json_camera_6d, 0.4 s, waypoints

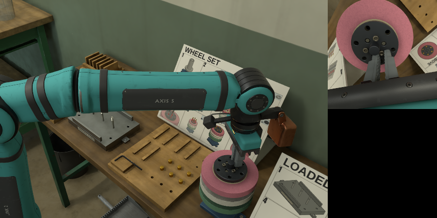R 193 134 851, 1 78 63, -20 -62 76, 10. Base. Camera 1644, 0 -78 -62
{"arm": {"position": [0.193, 0.134, 0.851], "rotation": [-0.979, 0.133, -0.152, -0.202, -0.616, 0.761], "gripper": 0.010}, "base": [0.000, 0.000, 0.000]}

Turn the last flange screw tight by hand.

{"arm": {"position": [0.190, 0.131, 0.853], "rotation": [-0.623, 0.491, -0.608, -0.782, -0.387, 0.488], "gripper": 0.013}, "base": [0.000, 0.000, 0.000]}
